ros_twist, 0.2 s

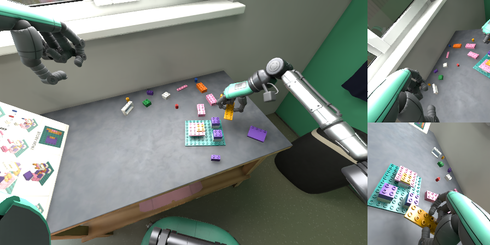R 601 -65 67, 0 1 -100, 11 99 1, 16, tips 18 24 108, 18 66 108, 7 45 63, -10 42 56, -22 42 51. L 379 300 351, 0 0 -100, -100 0 0, 19, tips 17 -23 107, 17 -70 108, 7 -44 74, -10 -40 66, -21 -39 59. Base. Head 12 40. Camera 175 18 508, 59 16 -79, 20 -98 -5

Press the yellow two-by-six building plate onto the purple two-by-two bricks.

right_twist: {linear: {x: -0.166, y: 0.121, z: 0.031}, angular: {x: 0.00, y: 0.01, z: 0.70}}
right_gripper: {position: 0.001}
right_thumb: {thumb_x: 0.000, thumb_y: 0.000, thumb_z: 0.000}
right_index: {index_x: 0.000, index_y: 0.000, index_z: 0.000}
right_middle: {middle_x: 0.000, middle_y: 0.000, middle_z: 0.000}
right_ring: {ring_x: 0.000, ring_y: 0.000, ring_z: 0.000}
right_little: {little_x: 0.000, little_y: 0.000, little_z: 0.000}
left_twist: {linear: {x: 0.000, y: 0.000, z: 0.000}, angular: {x: 0.00, y: 0.00, z: 0.00}}
left_gripper: {position: 0.019}
left_thumb: {thumb_x: 0.000, thumb_y: 0.000, thumb_z: 0.000}
left_index: {index_x: 0.000, index_y: 0.000, index_z: 0.000}
left_middle: {middle_x: 0.000, middle_y: 0.000, middle_z: 0.000}
left_ring: {ring_x: 0.000, ring_y: 0.000, ring_z: 0.000}
left_little: {little_x: 0.000, little_y: 0.000, little_z: 0.000}
cmd_vel: {linear: {x: 0.000, y: 0.000}, angular: {z: 0.00}}
head: {pan: 0.00, tilt: 0.00}
